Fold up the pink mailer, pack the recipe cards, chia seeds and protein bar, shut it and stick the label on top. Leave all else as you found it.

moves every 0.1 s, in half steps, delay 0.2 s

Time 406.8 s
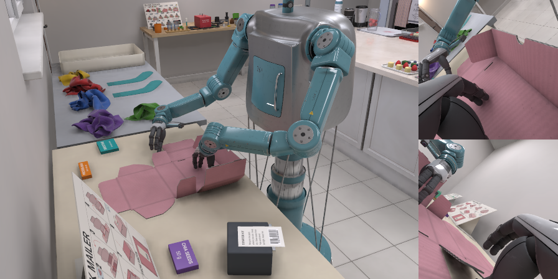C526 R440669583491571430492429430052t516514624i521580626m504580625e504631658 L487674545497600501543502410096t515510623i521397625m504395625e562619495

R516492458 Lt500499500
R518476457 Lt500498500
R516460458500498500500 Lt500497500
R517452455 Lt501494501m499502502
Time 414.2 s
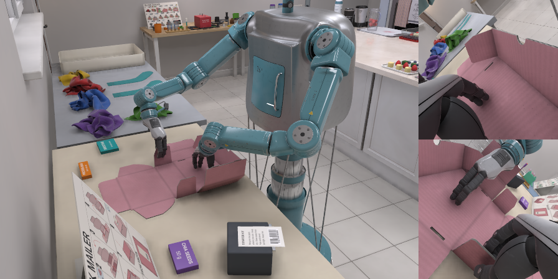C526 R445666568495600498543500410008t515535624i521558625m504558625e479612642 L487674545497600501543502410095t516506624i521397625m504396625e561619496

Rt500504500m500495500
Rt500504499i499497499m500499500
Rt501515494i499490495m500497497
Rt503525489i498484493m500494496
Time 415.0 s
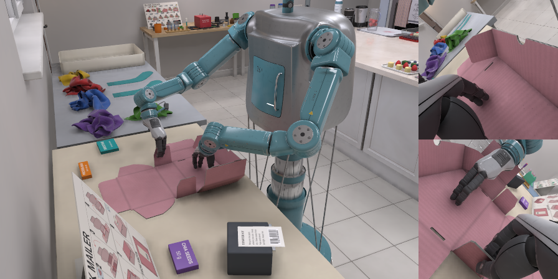C526 R445666568495600498543500410000t515540624i520553625m504553624e479612642 L487674545497600501543502410095t515506624i521397625m504396625e561619496

R531486510495500509500m500492496
R542486516493500518500 Lt500498500
R548492520489500525500
R552500523486500528500 Lm498506502
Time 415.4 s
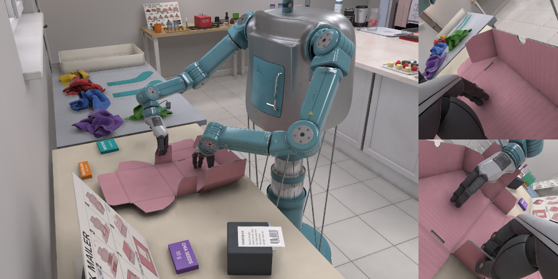C526 R447664568492600496543500410000t516540624i523552625m505553624e480614647 L487674545497600501543502410095t516506623i521397625m504396625e561619496

R554508524486500528500
R554520524489498525500 Lm497507502
R553530525491498519500t507527487m501493497
R549540522495498513500 Lt501498501
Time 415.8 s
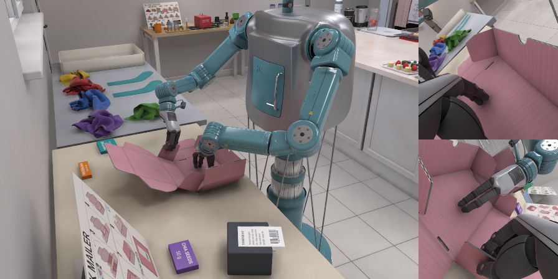C526 R455661571471595486542500409000t513540624i523551625m504552624e487619662 L487674545498600501543501410095t515506623i521397625m505395625e561619496

R542546521499500507500t506526488 L506528493t501495502i500502501m498510503
R531550515501500502500 L498506496t502500500i500497499m498505503
R518548507 L492476501t501493502i500505500m499508502
R507536501 L496442515492498497500t500489501i500511500m500511500
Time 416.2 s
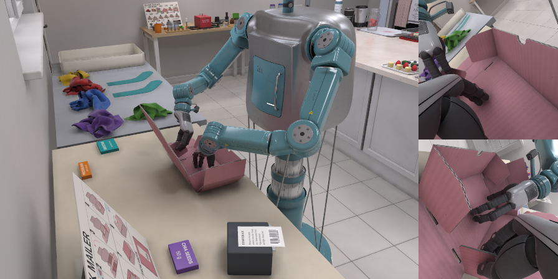C526 R463664575459589480542499409000t512540623i523551625m505552624e495622672 L488674546498600500543501409095t515506624i521397625m504396625e561619496

L507410530495500504500t499487500i500511500m501508499
R501520502 L524404540498500510500i500511500m501509499
L537414545500500511500t500492499i500512500m501511500
L561444547499500512500t500497500i500510500m500512500
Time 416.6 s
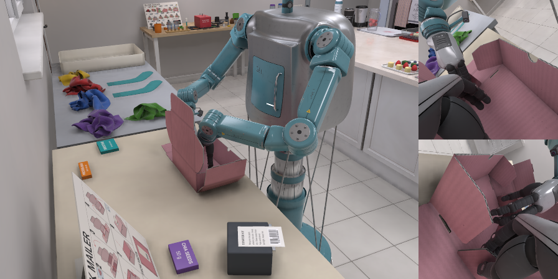C526 R466668576458588480542499409000t512540623i523551625m505552624e498624673 L488663549499600496543497410074t516495625i521407625m503406626e559617494

L583472548497500512500t500496500i500504500m500505500
L596494549495500513500t499500500m500500499
L595504547495500513500t500489499i500507499m500502499
L581524540495500509500t500499500i500502500m500502500
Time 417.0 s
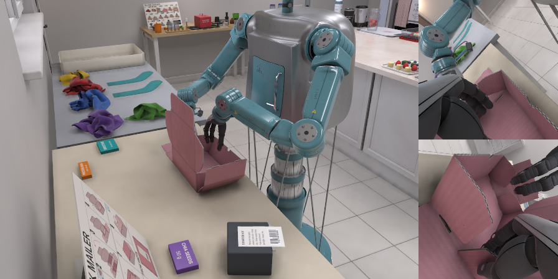C526 R466668576458588480542499409000t512540623i523551625m505552624e498623673 L500650558489599495543500410055t515488624i521418625m504418626e565618491

L561542530496500506500t501495500i500504500m500503500
L537562519t500504500i500497500m500501500
L519570509t500503500i500498500
L505550502
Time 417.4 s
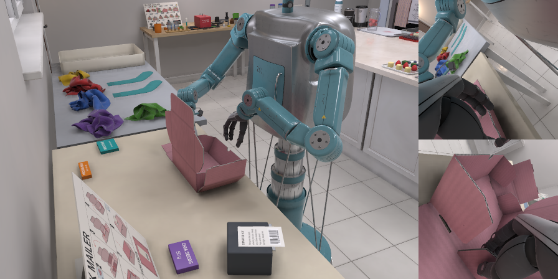C526 R466668576458588480542499409000t512540623i523551625m505552624e498623673 L515653566482598491544500410048t515484624i521422625m504419625e576623493

L499520498
hold
hold
hold
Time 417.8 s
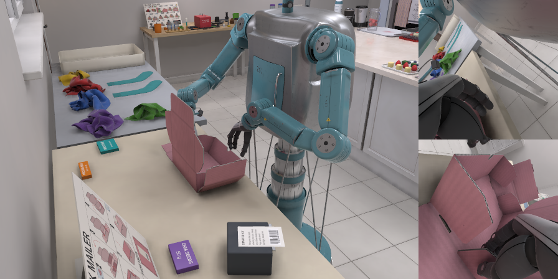C526 R466668576458588480542499409000t512540623i523551625m505552624e498623673 L519664568481598491543500410051t515486624i521420625m504420625e582625494

hold
L496500500
hold
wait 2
R503522501499500507500 L480498485
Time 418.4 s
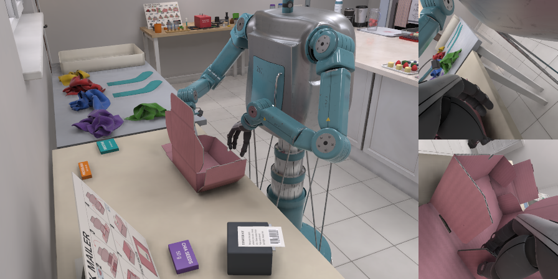C526 R466668576458588480542499409000t512540623i523551625m505552624e498623673 L519664568481598491543500410052t515486624i521420625m504420625e581625494

R506524499494498516500 L462494473
R508524499492498521500 L454492470
R508524499490498522500 L459490477
R510524498490500522500 L465492481
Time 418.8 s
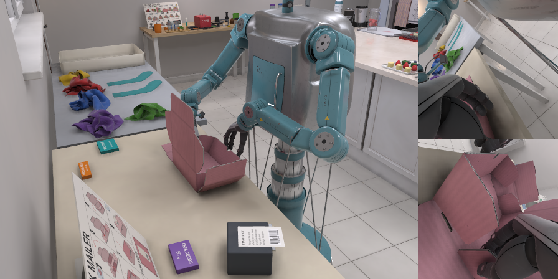C526 R466668576451584476543499410000t512539624i523550624m505552624e500624674 L514663564481598491543500410052t515486624i521420625m504420625e579624493

R510524498491500524500 L471496484
R508526499488498527500 L481500491m500500501
R508528499487498530500
R507528501486500532500
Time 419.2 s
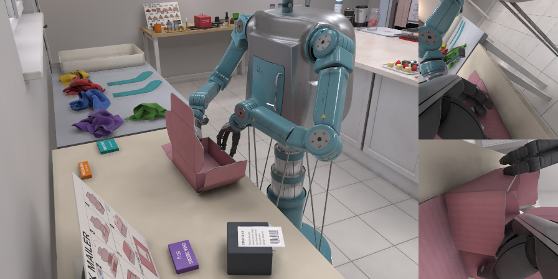C526 R467668575438573471542499409000t511538624i522549624m505551624e507627678 L508662561482598491543500410052t515486624i521420625m504420625e575621492

R506526499487500530500 L501498497498500501500m499499500
R504522500493498518500 L515482493487500495500
L528460485475500489500
L528440470477500482500
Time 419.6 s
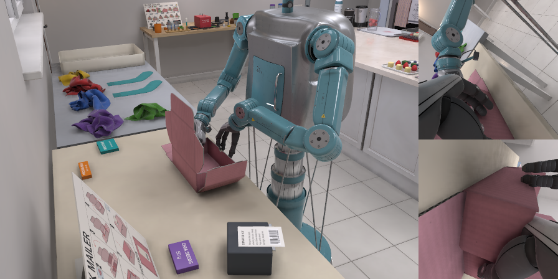C526 R467668575423552463543498410000t511537624i522549624m505550624e517630680 L508661561481598490543499410052t515486624i521420625m504420626e574621492

L519426454484498479500
L506420440498496475500
L496420432508496474500
L492428418517496479500
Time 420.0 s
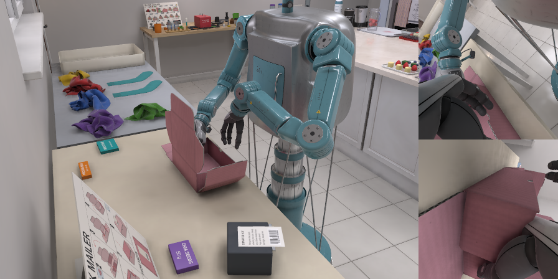C526 R467668575424553463543499410000t511537624i523549624m505550624e517630680 L513648553493597476542481411052t515486624i521420625m504419625e568617489

L493442407521496488500
L498466398525496502500
L502490392527498512500
L506508390530500519500
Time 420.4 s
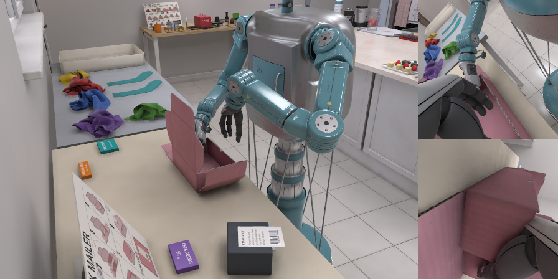C526 R467668575424553463543499410000t511537624i523549624m505550624e517630680 L513634536505599489543488410052t515486624i521420625m504419625e570606479

L506514390529500522500
L506514390528498525500
L506514390528498525500
L507516392528498525500
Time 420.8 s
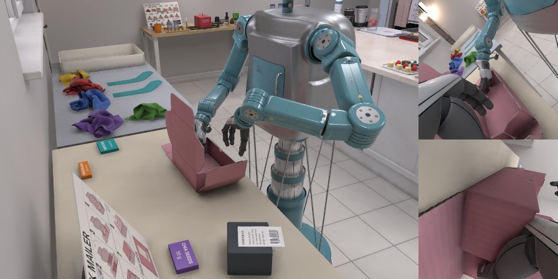C526 R467668575424553463543499410000t511537624i523549624m505550624e517630680 L514635515491599510543513411052t515486624i521420625m504419625e592599472

L505514399525500522500
L502510436515500515500
L498504477
hold
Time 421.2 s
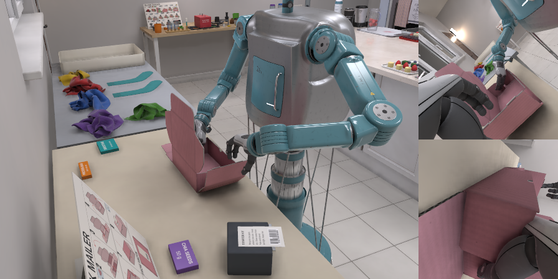C526 R467668575424553463543499410000t511537624i523549624m505550624e517630680 L514637494475593528541537416052t515487624i521420625m504419625e602598472

hold
hold
hold
L501502502
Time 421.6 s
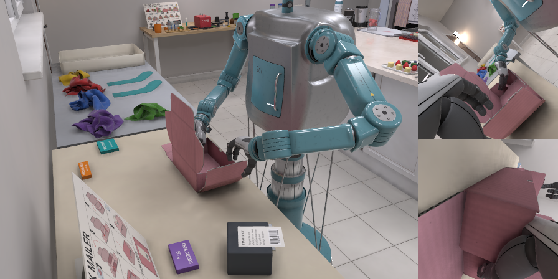C526 R467668575424553463543499410000t511537624i523549624m505550624e517630680 L514638493474592529540538417052t515486624i521420625m504419625e602599473

hold
hold
L497500499
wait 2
L484546498500496511500
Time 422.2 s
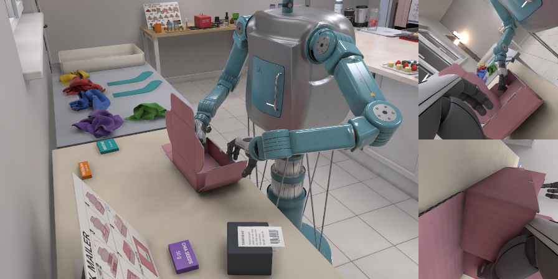C526 R467668575424553463543499410000t511537624i523549624m505550624e517630680 L515638493474592529540538416052t515486624i521420625m504419625e602598473

L470584502500490524500
L461582522501488528500
L461550541501488528500t500497500i500503500m500503500e506546532
L459520566503490527500i500502500m500501500e509538529
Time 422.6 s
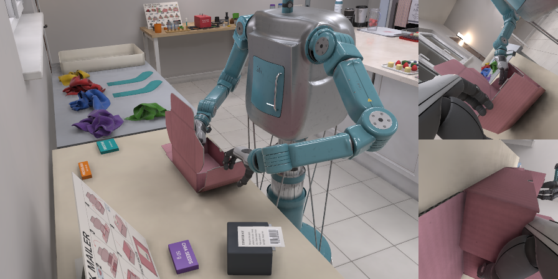C526 R467669575424553463543499410000t511537624i523549624m505550624e517630680 L511646493466590529539541418052t515486624i521420625m504419625e601604476

L461502581506490524500t501488499i500507499m500504499
L462500582510490522500t501479496i499513498m501507498
L462510582512490521500t501479496i499513498m501506499
L465518575509490520500t499507501i500496501m500499501
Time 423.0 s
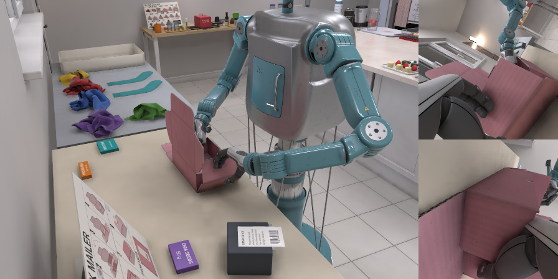C526 R467669575424553463543499410000t511537624i523549624m505550624e517630680 L502651507446579528537552423039t516479624i521425625m504424625e603613482

L469524568501490517500t499515503i501489502
L475526557487490510500i501486502
L480524548475492502500i501489502
L485520535466492498500i501493501e491480475
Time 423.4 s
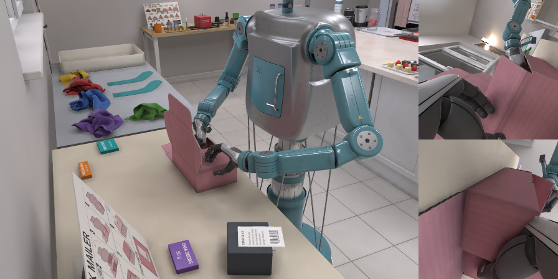C526 R467668575424553463543499410000t511537624i523549624m505550624e517630680 L495654522434570526535560427038t515479624i521428625m504425625e602623492

L490518522463494495500e486472463
L495516513460496494500i501501500e484480474
L495518513462498493500t501497500i501497500e487504501
R502522504 L496516511462496493500t502492499i500502499m500502499
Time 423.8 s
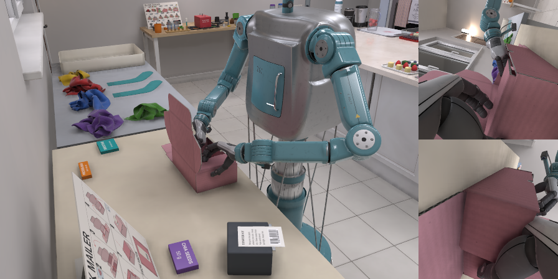C526 R467668575424553463543499410000t511537624i523549624m505550624e517630680 L493658528434575505539540417048t514484624i521418626m504424625e601621490

L497518508461496491500t502490499i500503499
L496518506459498492500t503489499i500505500m500502500
L497518503463498490500t503488499i500504500
L499520498477498493500t503487499i500504500m500501500
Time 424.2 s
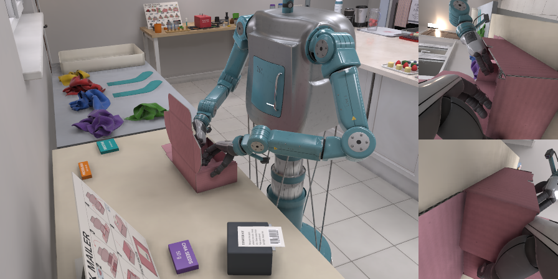C526 R467668575424553463543499410000t511537624i523549624m505550624e517630680 L492661529437576482542514410046t513484624i521419625m504426624e599623492

L503522492t503487498m500502499
L504524489498500496500t504486498i500505500m500503500
L502520490t504486498i500507499m500504500
L501516493t503487498i500508499m500504500
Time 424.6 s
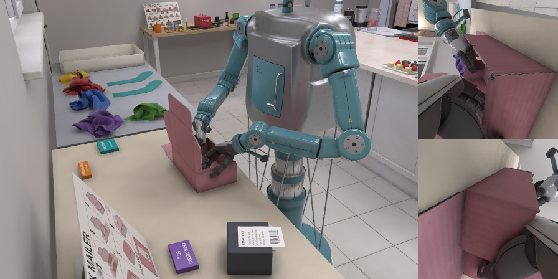C526 R467668575424553463543499410000t511537624i523549624m505550624e517630680 L493663528439574471543500410039t513479624i521422625m504427624e598626496

L501516493t503487497i500509498m500504499
L501516493t503486497i500509499m500504499
L504516494t503486497i500509499m500504500
L504516494t503486497i499508499m500503500
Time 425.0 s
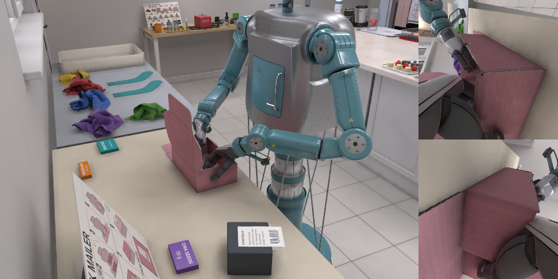C526 R467668575424553463543499410000t511537624i523549624m505550624e517630680 L493666526439574471543500410028t514472623i521427625m504432624e598626496

L502516495t504485496i499509498m500504499
L503516492t504485496i500510498m500505499
L503516492t504484496i500510498
L499516492t505484495i500511497m500506498
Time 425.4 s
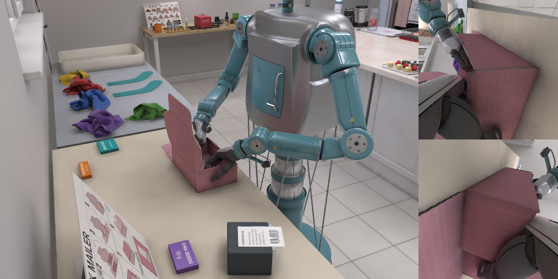C526 R467668575424553463543499410000t511537624i523549624m505550624e517630680 L494667525439574471543500410020t513468623i520431624m504435624e599625495

L495516489t505483495i500512497m501507498
Lt506482494i500513497m501508498
L496512491t506481494
L496510491
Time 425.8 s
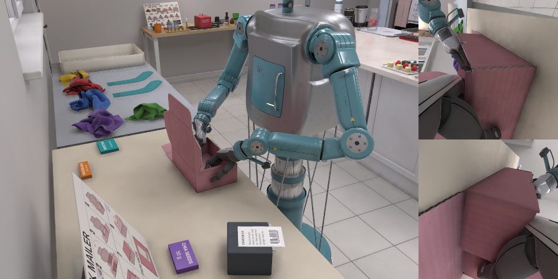C526 R467668575424553463543499410000t511537624i523549624m505550624e517630680 L494667525439574472543501410017t513466623i521432624m504436624e599625495

L496508491t506480493i499513496m500508497
Lt506479492i499514495m500509496
L495506494t506477491i499516495m500511496
hold
hold
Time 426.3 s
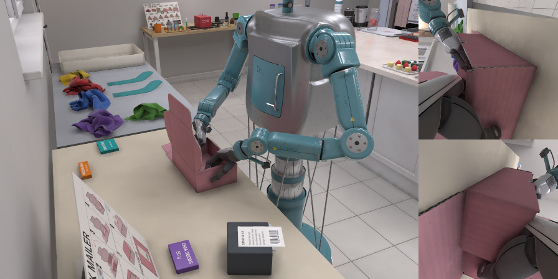C526 R467668575424553463543499410000t511537624i523549624m505550624e517630680 L494667525439574472543500409016t514465623i521433625m504436624e599625494

hold
L496506491
L496504491
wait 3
L497502493
L497498493
Lm500511495
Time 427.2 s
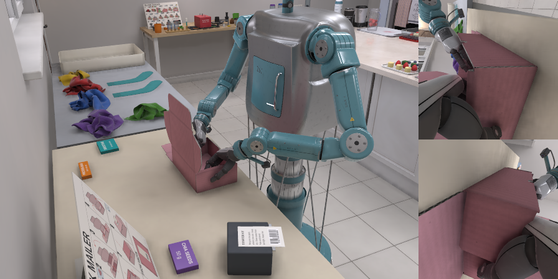C526 R467668575424553463543499410000t511537624i523549624m505550624e517630680 L494667525439574472542500409015t514465623i521434624m504437624e599625494

hold
hold
Rt508530487 L497498497t502488496i500507498m501506498
L497494499502500499500t499500500i500499500m501500500
L499488498512502501500t500501500m500499500
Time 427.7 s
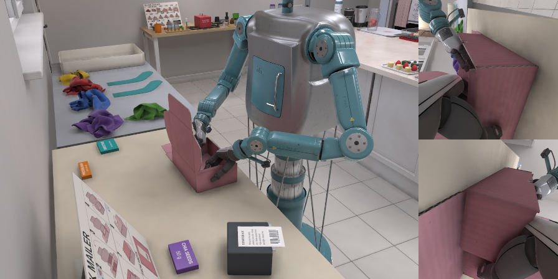C526 R467668575424553463543499410000t511537624i523549624m505550624e517630680 L494667524440574472542500409015t515465623i521434624m504437624e598625494

R501520502501500506500 L498484496524502505500t500501500i500499500m500498500
R500514500496500515500 L500482496533502505500t500501500i500499500m500498500
R497508499492500521500 L500482496534502507500t500501499i500498500m500497500
R498508501494500520500 L498482496534502507500t499510500i500491500m500492500e502472471
